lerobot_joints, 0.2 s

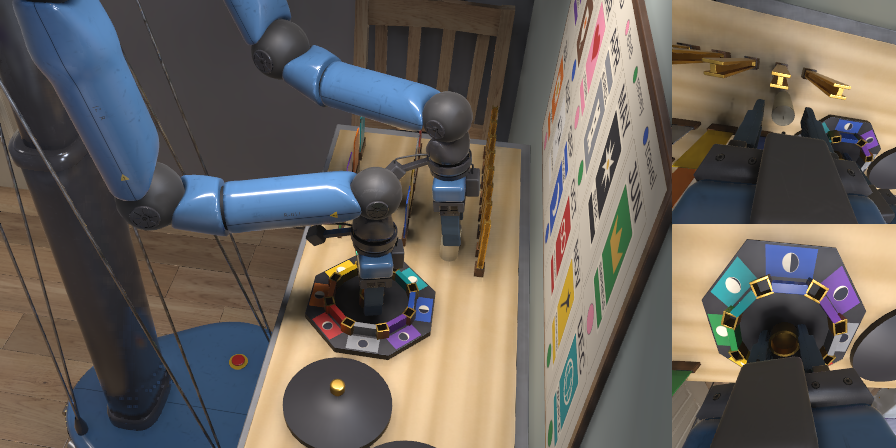R joints -12 3 93 0 -96 -3, 447 -141 38, 0 0 -100, 25 -97 0, 39. L joints -25 24 72 -3 -89 25, 564 0 84, 14 0 -99, 0 -100 0, 54. Torso joints 840. Base. Camera 544 -963 989, -13 71 -69, 98 18 0
{"right_j1.pos": -11.5, "right_j2.pos": 2.9, "right_j3.pos": 93.3, "right_j4.pos": 0.0, "right_j5.pos": -96.3, "right_j6.pos": -3.1, "right_grip.pos": 42, "left_j1.pos": -25.4, "left_j2.pos": 24.2, "left_j3.pos": 71.8, "left_j4.pos": -3.3, "left_j5.pos": -88.8, "left_j6.pos": 25.0, "left_grip.pos": 57, "t1.pos": 839.9, "forward.pos": 0.0, "left.pos": 0.0, "turn_left.pos": 0.0}

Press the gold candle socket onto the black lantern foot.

{"right_j1.pos": -11.5, "right_j2.pos": 2.9, "right_j3.pos": 93.3, "right_j4.pos": 0.0, "right_j5.pos": -96.3, "right_j6.pos": -3.1, "right_grip.pos": 58, "left_j1.pos": -25.4, "left_j2.pos": 24.4, "left_j3.pos": 66.9, "left_j4.pos": -3.3, "left_j5.pos": -83.9, "left_j6.pos": 25.3, "left_grip.pos": 57, "t1.pos": 839.9, "forward.pos": 0.2, "left.pos": 0.1, "turn_left.pos": 0.0}
